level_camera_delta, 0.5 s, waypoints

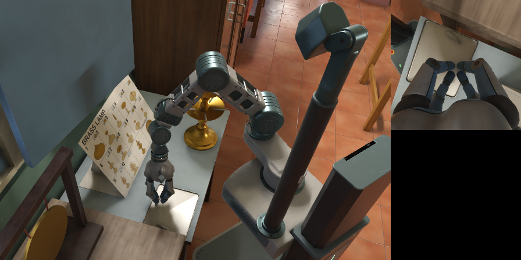R -47 1156 768, 3 93 -38, -79 26 56, 14, tips 0 -17 158, 17 0 158, 0 17 158, -17 0 158. Base. Camera 1217, 5 72 69, 100 -7 0

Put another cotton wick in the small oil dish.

R502506434496414493501t500499500i500500500m500500500r499500500 B501500500
